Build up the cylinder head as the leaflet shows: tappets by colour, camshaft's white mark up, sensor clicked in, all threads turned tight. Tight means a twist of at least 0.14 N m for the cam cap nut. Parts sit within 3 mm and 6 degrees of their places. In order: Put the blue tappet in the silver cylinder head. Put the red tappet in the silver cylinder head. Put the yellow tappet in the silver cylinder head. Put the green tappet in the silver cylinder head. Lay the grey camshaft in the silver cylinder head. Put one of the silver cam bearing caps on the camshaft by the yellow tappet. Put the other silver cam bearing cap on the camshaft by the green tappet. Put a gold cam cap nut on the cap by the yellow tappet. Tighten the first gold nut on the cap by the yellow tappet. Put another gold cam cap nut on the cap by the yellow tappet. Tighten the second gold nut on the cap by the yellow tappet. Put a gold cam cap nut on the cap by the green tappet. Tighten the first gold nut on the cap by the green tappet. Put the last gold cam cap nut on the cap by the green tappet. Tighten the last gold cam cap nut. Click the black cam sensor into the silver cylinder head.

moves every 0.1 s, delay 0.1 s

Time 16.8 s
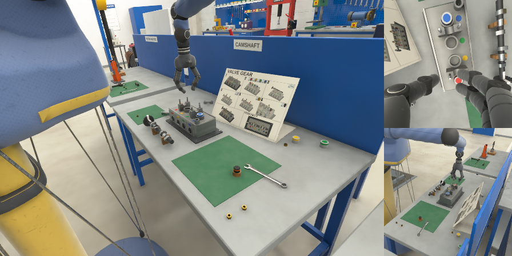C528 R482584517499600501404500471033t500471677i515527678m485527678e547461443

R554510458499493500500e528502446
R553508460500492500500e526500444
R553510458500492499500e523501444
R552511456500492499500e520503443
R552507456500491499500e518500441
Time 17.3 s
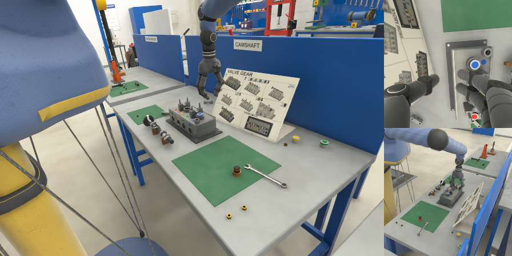C528 R515590494499600501410500456033t500471677i515527678m485527678e564460408

R551507455499491500500e514501444
R551506454499491500500e512501442
R550505454500492499500e509500443
R550504453500492499500
R551504454500491499500
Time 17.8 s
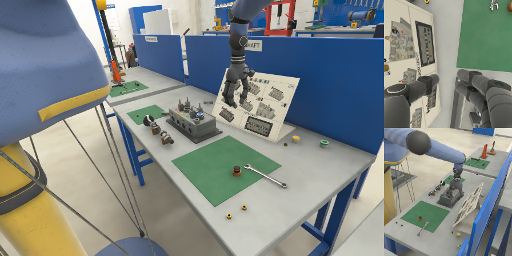C528 R543594470499600501418500442033t500471677i515527678m485527678e570459377

R551504455499491499500e502501448
R553504456499492499500e500500452
R552505458500493499500e498501457
R554508462500493499500e497503467
R555511469499493499500e499506478
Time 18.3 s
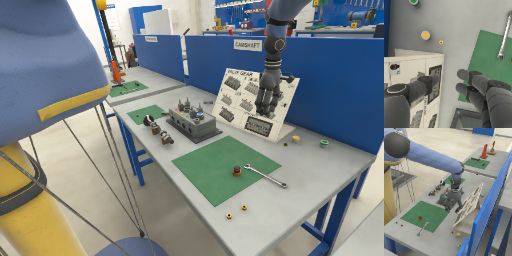C528 R569597450499600501427500432033t500471677i515527678m485527678e571459356

R553515480499494499500e500508492
R548521493500496499500e501510511
R538529504500496499500e503515521
R528531512500497499500e504518529
R516528512500498499500e502516528
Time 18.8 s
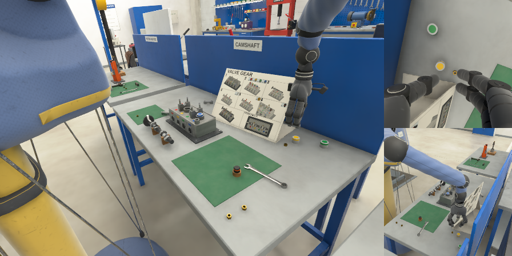C528 R596611445499600500434499425033t500471677i515527678m485527678e571464357

R504523506e501515518
R499512502
hold
hold
hold
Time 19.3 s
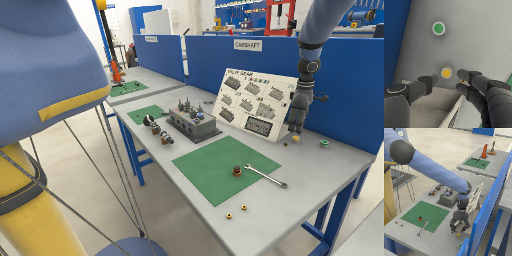C528 R598618447499600500435499424033t500471677i515527678m485527678e571468361

hold
hold
R500504501
R501511502
R500519503e499520508
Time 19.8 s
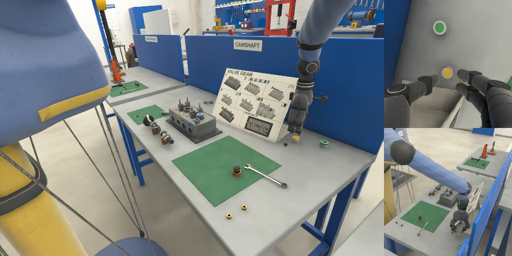C528 R598620447500600500435500424033t500471677i515527678m485527678e571468362

R500522502500500499500t500505500i500496500m500495500e499527506
R499520499t500506500i500495500m500494500
R499511499t500506500i500495500m500494500
R498504500t500506500i500495500m500494500
Rt500501500i500495500m500499500
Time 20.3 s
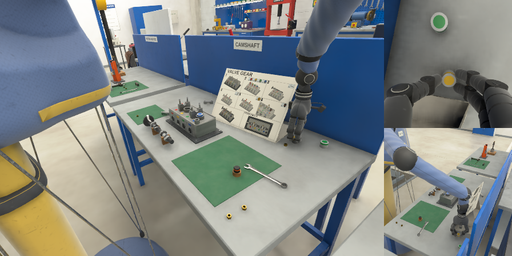C528 R598629448500600500435500424022t500477677i515522678m485522679e571477364

Rt500502499i500499500m500498499
Rt500510496i500494498m500492497
R499498500t500518493i500489496m500486495
R499492500t500518493i500488495m500486495
R497483498m500486495
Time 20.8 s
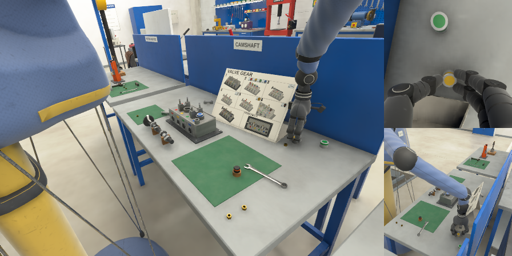C528 R598629448500600500435500424018t500479676i515520678m485520678e571477364

R491471491
R483463484
R470461482t500518492i500486495m500484494
R457463485t500520491i500484494m500483493e498484472
R447466498t500522490i500483493m500481493e498486484
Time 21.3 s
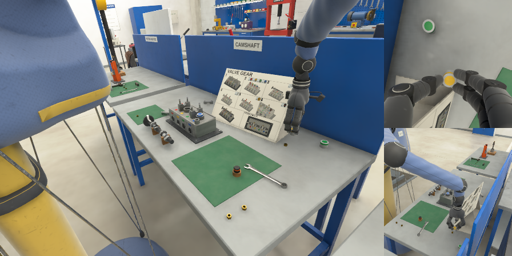C528 R590613442501600500435501424018t500480676i515520678m485520678e571470352

R443469513e501490501
R441473527e503492517
R441476535
R441477542
R443479544e502494548
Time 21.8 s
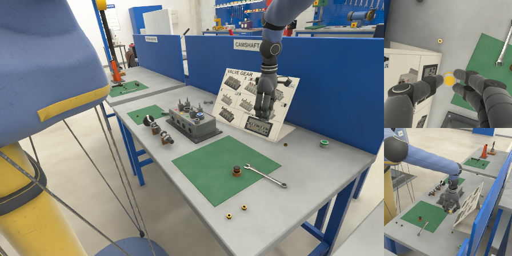C528 R560599452501600500435501424017t500480676i515520678m485520678e571464354

R444481545e501492551
R445482547e499494554
R446483547e496495557
R445485548e493496560
R445486548e490498560
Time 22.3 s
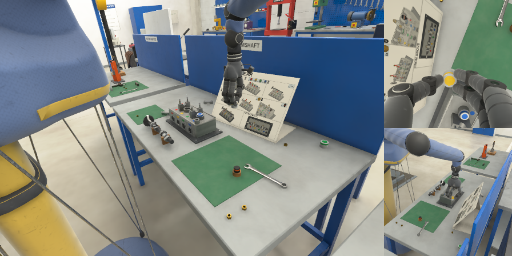C528 R531590475501600500435500424017t500480676i515520678m485520678e570460382

R445488547e487499560
R445490547e484500560
R444492546e481502560
R441497543e478506559
R441502539e476509556
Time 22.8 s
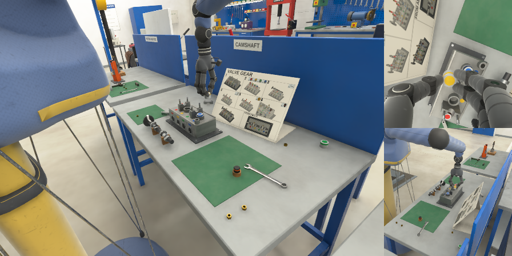C528 R499585502500600499435500424017t500480676i515520678m485520678e558460423

R443510532e476514551
R449517526e476516545
R463524514
R479525506
R492521501
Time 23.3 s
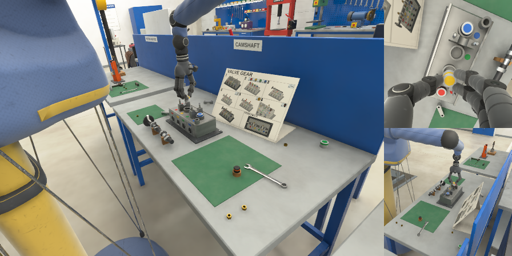C528 R477594513501600499435500424017t500480676i515520678m485520678e547466443

R498517499
R499509499
hold
hold
hold
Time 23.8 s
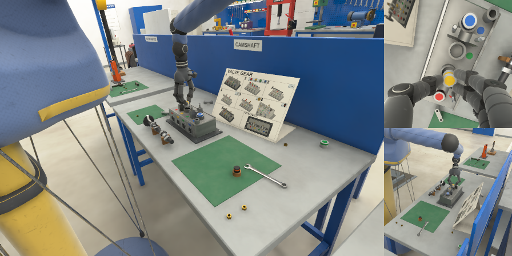C528 R476600513500600500435500424017t500480676i515520678m485520678e546471444

R500504501
R501509501501500501500
R500511500
R499510499
R498509500
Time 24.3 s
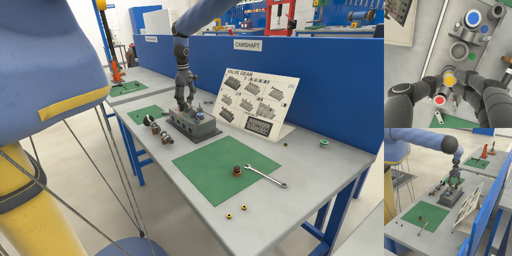C528 R476604513499600500435500424017t500480676i515520678m485520678e546474443

R499507500
R499503500
hold
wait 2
Rt500517493i500487495m500486495
Rt500506498i500495499m500495499
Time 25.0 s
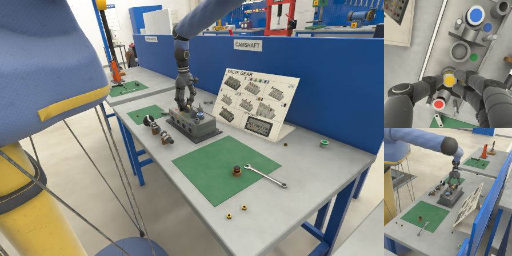C528 R476607513499600500435500424017t500480676i515520677m485520678e546476443

Rt500499500i500501500m500501500
Rt500498500i500502500m500502500
Rt500498500i500503500m500503500
R498500500
Ri500502500
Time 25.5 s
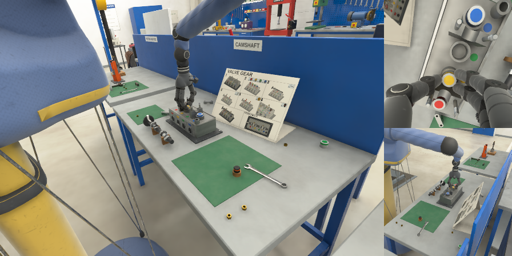C528 R477607513499600500435500424022t500476677i515522677m485521678e546476443

Ri500502500m500503500
R498498500
R498492500m500503501
R499484500t500497500i500504501m500505501
R500476499t500496500m500503501e503483497
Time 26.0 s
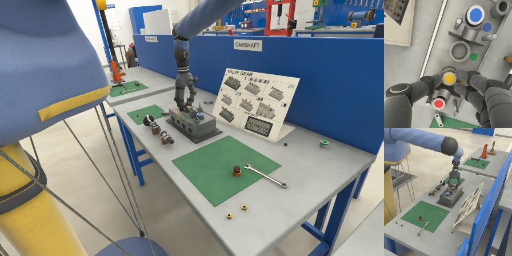C528 R476606513499600500435500424025t500476677i515523677m485524678e546476443

R503471497m500502500
R513468491499502500500t500498500
R525470483499503500500
R541475473500504500500
R553480465500505500500e527485444
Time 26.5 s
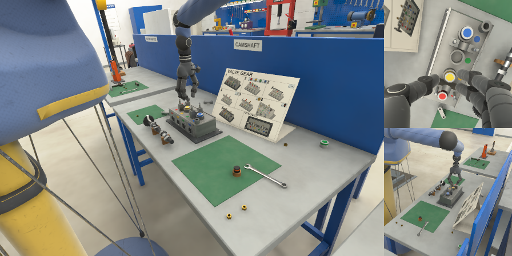C528 R482592510499600500433500426032t500472677i515527678m485527678e551466436

R559487460499507500500e527487439
R559491460499507500500
R559495460500508500500
R558502458499508499500e517502438
R559502458499509499500e514499438
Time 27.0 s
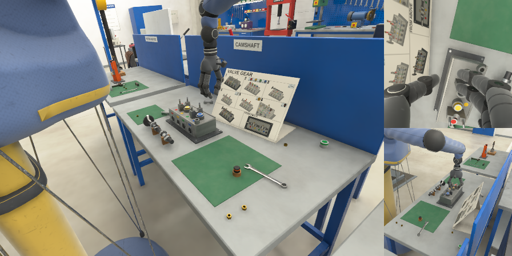C528 R513586490499600501425499434032t500472677i515527678m485527678e565460404

R557504460500509499500e510502441
R558507459500509499500e507505443
R558509458499509499500e505505446
R558509460500510500500e502506450
R558512461500510499500e500508456
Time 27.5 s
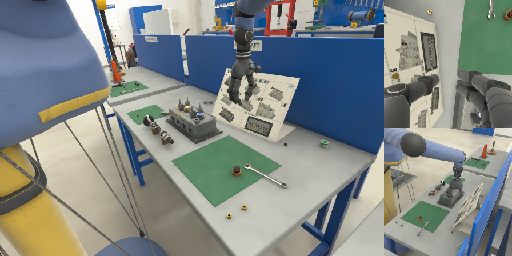C528 R546589469499600500415500447032t500472677i515527678m485527678e571461373

R559513463500509499500e499507461
R561513465500508499500
R562512467500508499500
R563514468500508499500
R564514472500508499500e499506490
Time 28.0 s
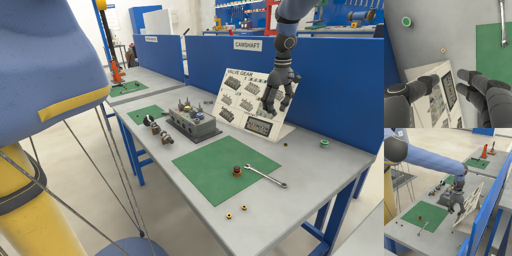C528 R579597450499600500407499462032t500472677i515527678m485527678e571464352

R564516473500508498500
R562518476500506498500
R558521478500505499500
R546524484500504499500
R531526490500503498500e501514518
